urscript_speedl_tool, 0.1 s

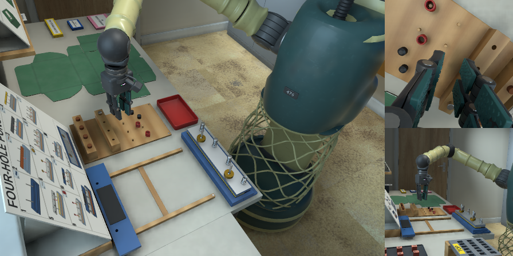R -166 647 711, 0 100 0, -71 0 -71, 24. Base. Camera 756, 8 70 71, 99 -11 0

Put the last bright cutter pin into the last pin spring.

speedl(in_tool([-0.188, 0.070, 0.019, 0.00, 0.00, 0.00]), a=5)
rq_move(201)
set_base([0.000, 0.000, 0.00])
